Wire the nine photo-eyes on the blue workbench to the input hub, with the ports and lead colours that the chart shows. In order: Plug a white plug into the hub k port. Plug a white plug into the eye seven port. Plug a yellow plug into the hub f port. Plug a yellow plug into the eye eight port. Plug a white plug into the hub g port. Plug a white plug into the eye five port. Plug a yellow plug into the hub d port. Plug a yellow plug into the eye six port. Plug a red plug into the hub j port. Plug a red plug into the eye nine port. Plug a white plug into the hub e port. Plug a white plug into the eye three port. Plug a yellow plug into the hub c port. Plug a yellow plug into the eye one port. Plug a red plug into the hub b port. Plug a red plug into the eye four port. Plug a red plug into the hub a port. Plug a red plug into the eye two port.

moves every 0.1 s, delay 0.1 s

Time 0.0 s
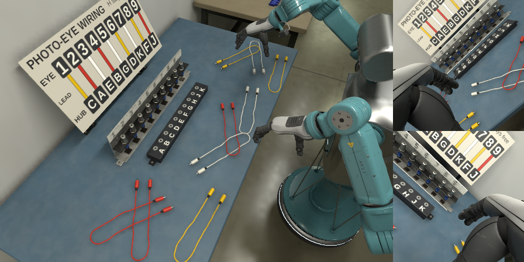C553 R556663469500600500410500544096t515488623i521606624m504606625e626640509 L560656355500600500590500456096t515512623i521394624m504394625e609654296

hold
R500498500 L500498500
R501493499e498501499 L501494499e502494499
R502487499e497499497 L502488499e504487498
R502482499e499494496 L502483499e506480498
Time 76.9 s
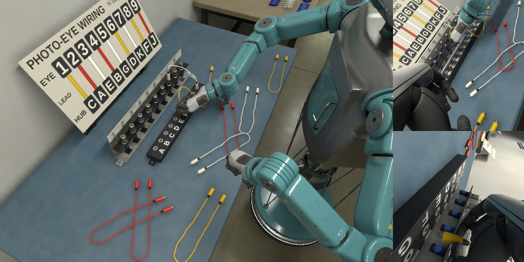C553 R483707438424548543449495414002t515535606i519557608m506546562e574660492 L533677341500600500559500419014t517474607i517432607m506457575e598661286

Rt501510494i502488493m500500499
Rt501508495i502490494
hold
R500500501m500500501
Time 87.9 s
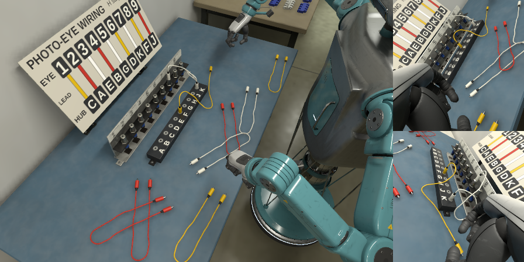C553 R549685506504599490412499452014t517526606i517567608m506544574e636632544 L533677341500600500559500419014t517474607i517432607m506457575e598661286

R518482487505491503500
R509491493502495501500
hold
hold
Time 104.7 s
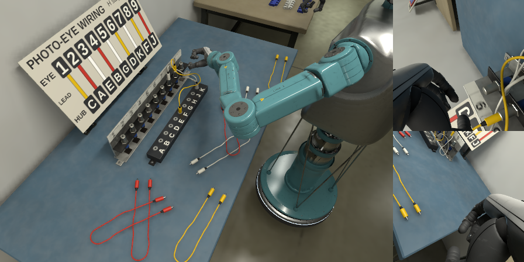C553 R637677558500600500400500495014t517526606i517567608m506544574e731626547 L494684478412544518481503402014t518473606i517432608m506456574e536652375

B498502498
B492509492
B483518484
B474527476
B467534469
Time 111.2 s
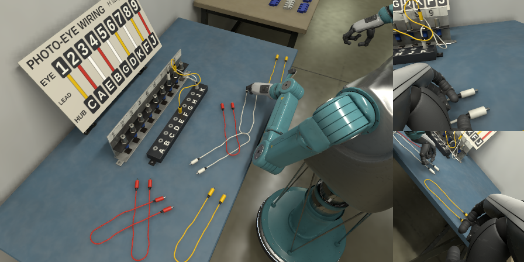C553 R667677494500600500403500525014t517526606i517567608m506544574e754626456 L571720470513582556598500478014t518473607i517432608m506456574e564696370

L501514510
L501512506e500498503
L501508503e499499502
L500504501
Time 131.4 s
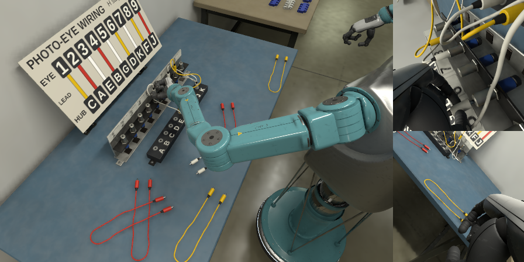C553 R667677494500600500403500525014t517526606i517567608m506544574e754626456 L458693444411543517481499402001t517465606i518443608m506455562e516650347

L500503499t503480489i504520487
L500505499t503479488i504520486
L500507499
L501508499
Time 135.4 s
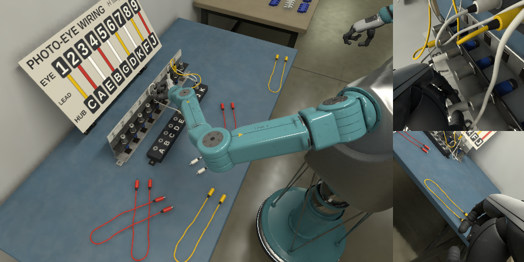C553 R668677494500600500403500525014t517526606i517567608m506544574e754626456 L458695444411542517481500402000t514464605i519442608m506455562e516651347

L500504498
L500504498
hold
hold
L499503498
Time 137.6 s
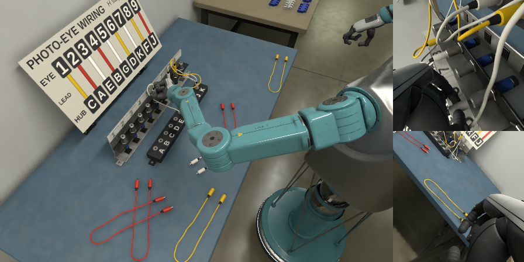C553 R668677494500600500403500525014t517526606i517567608m506544574e754626456 L458695444411542517481500402000t515464605i519442608m506455562e516651347

L498514497
L499514496
hold
L499508498
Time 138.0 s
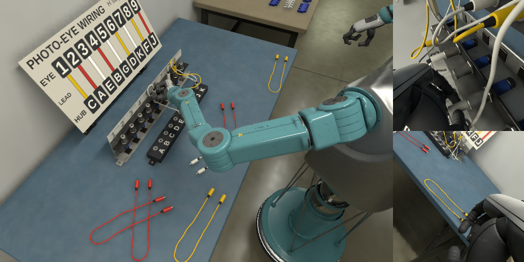C553 R668677494500600500403500525014t517526606i517567608m506544574e754626456 L458696444411542517481500402000t515463605i519442608m506455562e517652348

L499506498
L499504498
L499503499
L499503499
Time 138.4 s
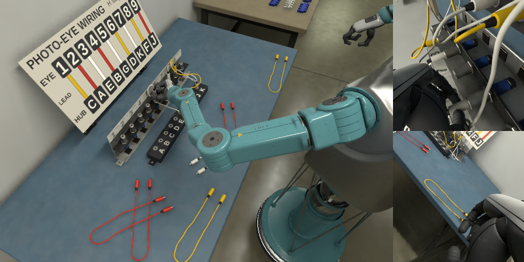C553 R667677494500600500403500525014t517526606i517567608m506544574e754626456 L458696444411543517481499402000t516464605i519442608m506455562e516651348

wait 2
L500500500500500500500
hold
L499501500
hold
Lt504482489i504520487m500500501
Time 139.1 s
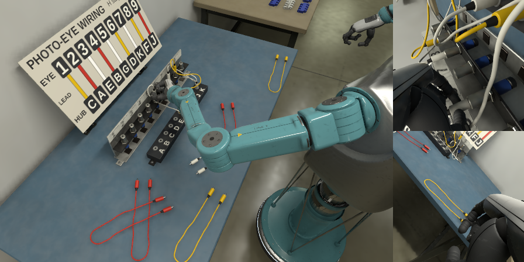C553 R667677494500600500403500525014t517526606i517567608m506544574e754626456 L458695444411542517482500402000t516464605i519442608m506455562e516651347

Lt503488494i502513492m500501504
Lt502499500i500501498m500502508
Lt501504502i499496500m500500506
Lt501504502i498495500m500500506
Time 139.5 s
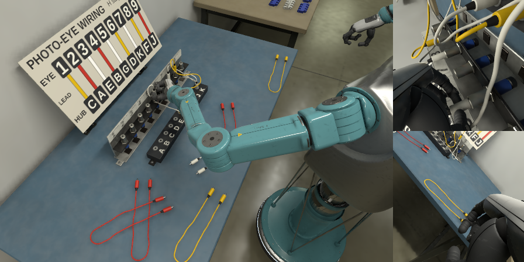C553 R667677494500600500403500525014t517526606i517567608m506544574e754626456 L457695444411542516482499402002t517466606i519440608m506457569e516651348

Lt501504501i498496500m500500505
L502500500i499498500
L505499499
L510497497t500502500i500499500
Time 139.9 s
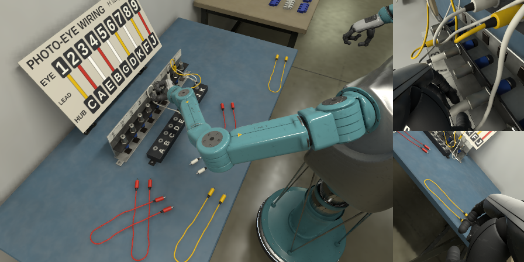C553 R667677494500600500403500525014t517526606i517567608m506544574e754626456 L458696444411542517481499402008t518469607i518437608m506457574e516651347

L517492496
L525487495t500503500i500497500
L530482494499500500500
L530481495t500502500i500497500
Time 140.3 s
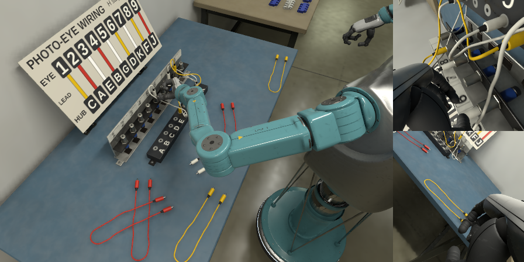C553 R667677494500600500403500525014t517526606i517567608m506544574e754626456 L468690442411542516481499402012t518472607i518434608m506457574e516648342

L523486497
L513492498
L505496499
hold
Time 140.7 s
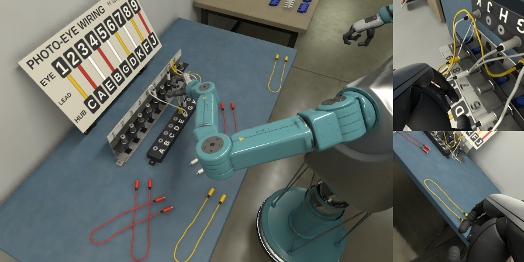C553 R667677494500600500403500525014t517526606i517567608m506544574e754626456 L475686441411543516481498402014t518473607i518432608m506457574e516646339

L500500500
hold
B500498500
B502489500
B505476500
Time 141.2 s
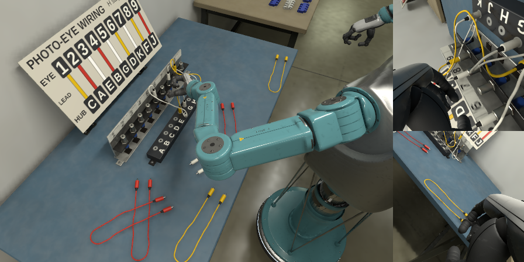C553 R668677495500600500403500525014t517526606i517567608m506544574e755626457 L476686441411543516481499402014t518473607i518432608m506457574e517646340

B507462500
B508452499
B509446499
B510443500
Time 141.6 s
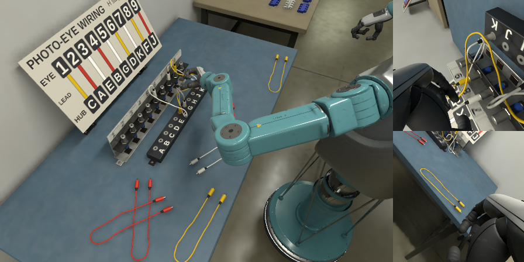C553 R685677509500600500403500525014t517526606i517567608m506544574e771626470 L492686455411543516481498402014t518473607i518432608m506457574e533646354

B510444500
B509450500
B508459499
B506470499
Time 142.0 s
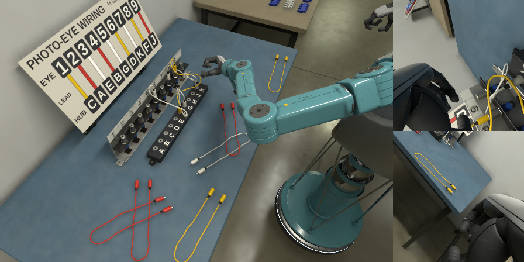C553 R703677524500600500403500525014t517526606i517567608m506544574e789626485 L511686471411542516481498402014t518473607i518432608m506457574e550646369

B503484500
hold
hold
hold
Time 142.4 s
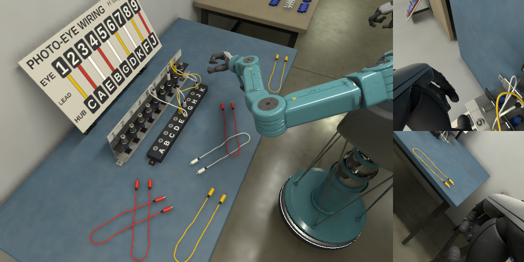C553 R705677526500600500403500525014t517526606i517567608m506544574e792626487 L513686473411543516481499402014t518473607i518432608m506457574e554646372

hold
hold
hold
hold
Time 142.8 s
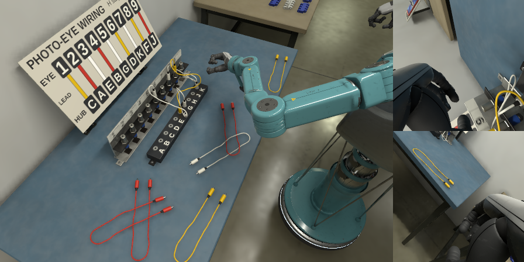C553 R705677526500600500403500525014t517526606i517567608m506544574e792626487 L513686473411543516481498402014t518473607i518432608m506457574e553646371

L506501504499497496500
L514502508499493491500
L523505513499488486500
L529506517499484481500
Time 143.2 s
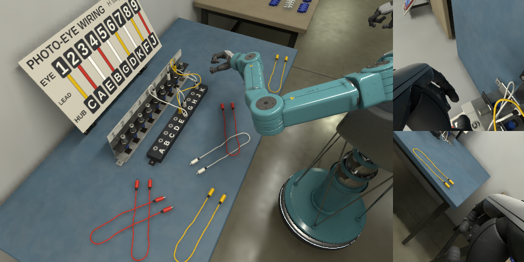C553 R706677526500600500403500525014t517526606i517567608m506544574e792626487 L519687476416553507491499400014t518473607i518432608m506457574e553648377

L533507519500482478500
L535507519501481477500
L537507520503481478500
L539507521504481478500
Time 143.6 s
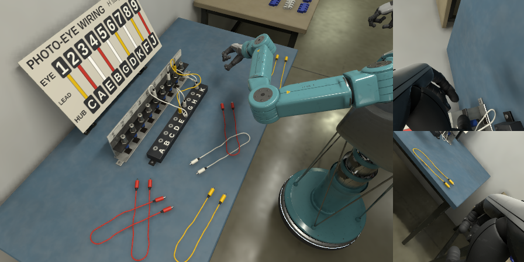C553 R706677526500600500403500525014t517526606i517567608m506544574e792626487 L535692483439578488519500402014t518473607i518432608m506457574e556655394

L541507521506481478500e513512535
L541507521508481479500e514511531
L541507521509481480500
L541508520510482480500
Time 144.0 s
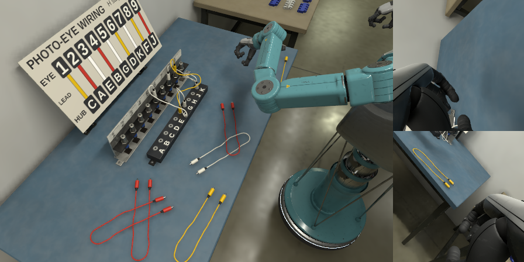C553 R706677526500600500403500525014t517526606i517567608m506544574e792625487 L552695491467593484543499410014t518473607i518432608m506457574e561659405

L542509520512482481500
L542509519514481482500
L542509519515481483500
L542509518516482484500
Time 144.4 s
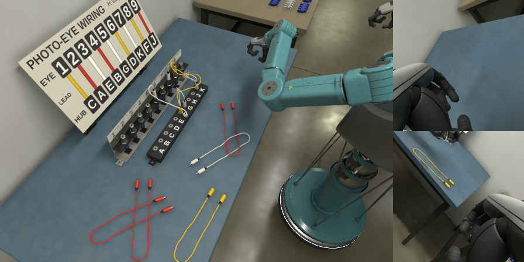C553 R706677526500600500403500525014t517526606i517567608m506544574e792626487 L574699501501600501569499427014t518473607i518432608m506457574e572669414

L543511518517482486500e524523506
L543513518517483487500
L544516518516484489500
L544519518516485491500
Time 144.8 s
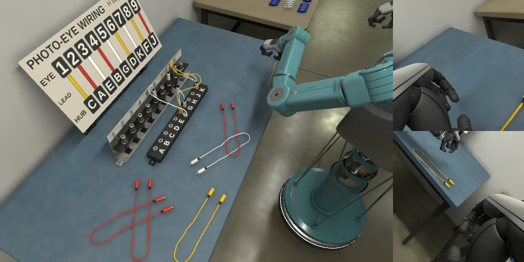C553 R705677526500600500403500525014t517526606i517567608m506544574e792626487 L593705510517595527585500447014t518473607i518432608m506457574e584680417

L543521518516485492500
L541520516516486493500e537519502
L533516513512489495500e529512502
L522511509508493497500
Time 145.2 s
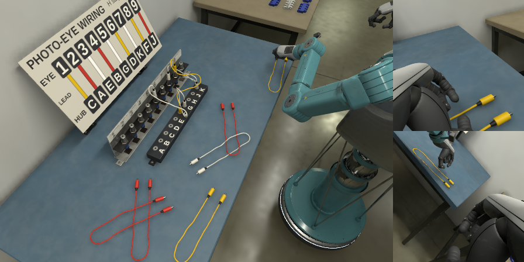C553 R706677526500600500403500525014t517526606i517567608m506544574e792626487 L610712518519584550594500465014t518473607i518432608m506457574e599688418

L511506504505497499500
L503502501502499500500
L500500500
hold
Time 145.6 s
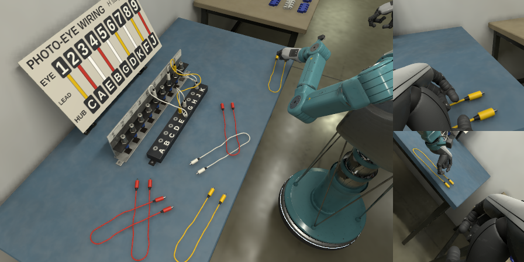C553 R705677526500600500403500525014t517526606i517567608m506544574e792626487 L613714519518582555595500468014t518473607i518432608m506457574e602689418

L500501501
L501505505
L502510511500501500500
L504516518500502500500
L505520522500502500500
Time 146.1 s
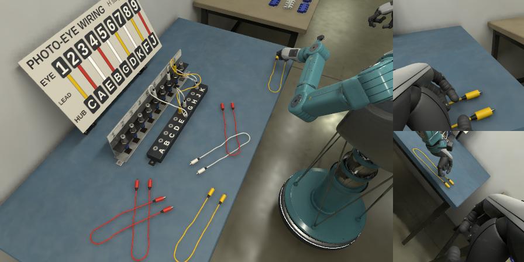C553 R706677526500600500403500525014t517526606i517567608m506544574e792626487 L613716522518582554595500468014t518473607i518432608m506457574e603689419

L504520518
L503518512
L502512506
L501507502
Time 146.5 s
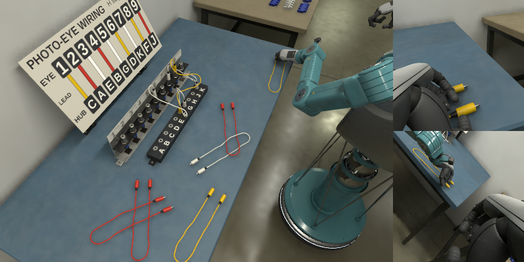C553 R706677526500600500403500525014t517526606i517567608m506544574e792626487 L615725530519582554594500466014t518473607i518432608m506457574e608687425

hold
hold
Li499500500
Lt499501500
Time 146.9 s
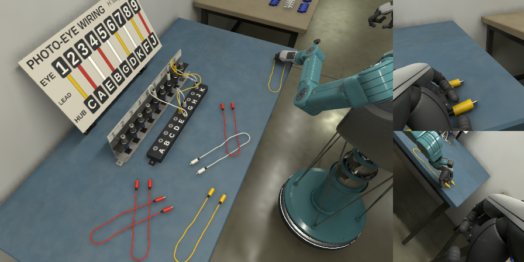C553 R706677526500600500403500525014t517526606i517567608m506544574e792626487 L615726530519582554594500466014t518473607i518432608m506457574e609687425

hold
hold
Lt500496500i500504500
Lt500495500i500505500
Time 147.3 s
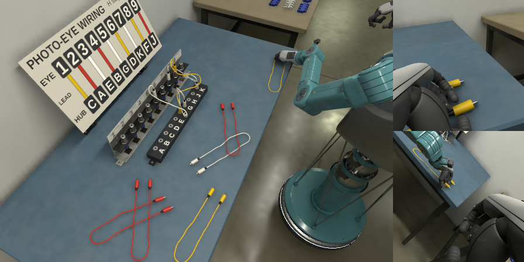C553 R706677526500600500403500525014t517526606i517567608m506544574e792626487 L615726530519582554594500466013t517473606i517433608m506457574e609687425

Li501505500
Li501505500
Li501505500
Lt500498500i500505500
